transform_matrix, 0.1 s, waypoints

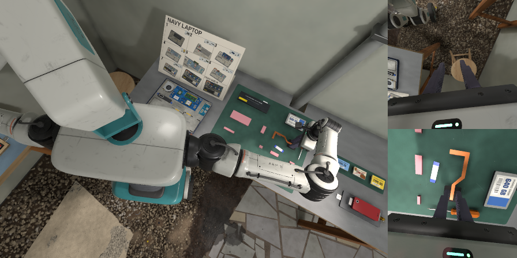R 230 -699 20, 0 0 -100, 92 -38 0, 19. L 340 401 216, 0 0 -100, -1 100 0, 42. Base. Camera -73 -191 940, 33 1 -95, 12 -99 3
right matrix: 0.383 0.924 0.001 0.230 0.924 -0.383 -0.001 -0.699 0.000 0.001 -1.000 0.020; gripper: 0.019
left matrix: -1.000 -0.005 0.003 0.340 -0.005 1.000 -0.005 0.401 -0.003 -0.005 -1.000 0.216; gripper: 0.042
base: 0.000 0.000 0.000

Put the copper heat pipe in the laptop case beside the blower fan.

right matrix: 0.383 0.924 0.001 0.229 0.924 -0.383 -0.002 -0.699 -0.001 0.002 -1.000 0.021
left matrix: -1.000 -0.006 0.001 0.339 -0.006 1.000 -0.012 0.401 -0.001 -0.012 -1.000 0.215
